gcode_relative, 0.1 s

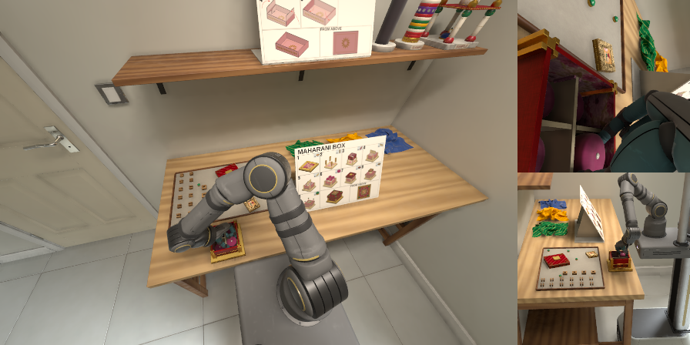R 272 187 66, -29 -30 -91, 71 -70 0, 20, tips 13 16 105, 13 60 105, 6 38 53. Base. Camera 16 142 715, 65 -15 -75, -23 -97 0

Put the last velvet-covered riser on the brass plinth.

G91 G1 X0.0 Y0.0 Z0.0 A0.0 B0.0 C0.0 S19.5
M100 (thumb) 0.0 -2.6 0.5
M100 (index) -0.1 2.6 0.5
